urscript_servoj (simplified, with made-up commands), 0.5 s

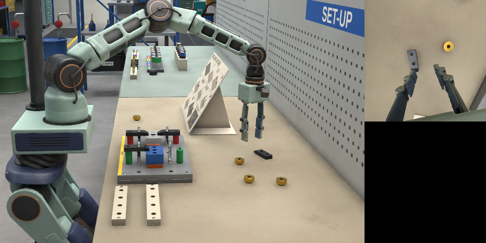R joints -30 59 -39 67 37 65 52, 648 107 82, 0 0 -100, -88 -47 0, 50. Torso joints 349. Base. Camera 254 -1526 630, 9 95 -29, 100 -9 1
servoj([-0.5249, 1.0360, -0.6844, 1.1766, 0.6437, 1.1373, 0.9063])
rq_move(162)
set_torso([0.349])
set_base([0.000, 0.000, 0.0000])

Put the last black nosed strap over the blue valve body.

servoj([-0.4159, 1.1927, -0.6798, 0.8979, 0.6750, 1.2208, 1.0756])
